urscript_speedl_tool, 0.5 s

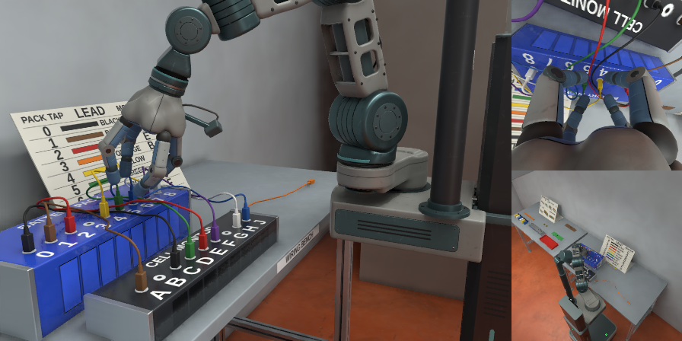R -210 186 752, -40 92 5, -73 -29 -62, 46, tips 0 -34 158, 32 0 158, 0 32 158, -33 0 158. Base. Camera 360, 0 23 97, 100 1 0

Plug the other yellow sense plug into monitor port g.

speedl(in_tool([-0.167, -0.065, -0.106, 0.30, -0.02, -0.74]), a=5)
rq_move(164)
set_thumb([0.000, 0.000, 0.000])
set_index([0.000, 0.000, 0.000])
set_middle([0.000, 0.000, 0.000])
set_ring([0.000, 0.000, 0.000])
set_base([0.000, 0.000, 0.000])
